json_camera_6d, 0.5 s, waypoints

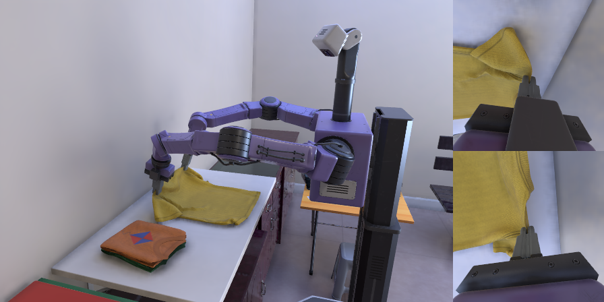R -187 71 1494, -31 93 20, -92 -35 19, 3. L -260 146 1258, -21 83 52, -92 -34 18, 3. Base. Camera 610, 0 -95 -30
{"right": {"position": [-0.187, 0.071, 1.494], "rotation": [-0.241, 0.124, -0.963, -0.919, -0.348, 0.186], "gripper": 0.003}, "left": {"position": [-0.260, 0.146, 1.258], "rotation": [-0.325, 0.445, -0.834, -0.923, -0.343, 0.177], "gripper": 0.003}, "base": [0.000, 0.000, 0.000]}

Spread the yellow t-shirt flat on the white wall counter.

{"right": {"position": [-0.205, 0.103, 1.508], "rotation": [-0.255, 0.160, -0.954, -0.915, -0.359, 0.184], "gripper": 0.000}, "left": {"position": [-0.278, 0.178, 1.271], "rotation": [-0.315, 0.409, -0.856, -0.919, -0.358, 0.167], "gripper": 0.003}, "base": [0.000, 0.000, 0.000]}
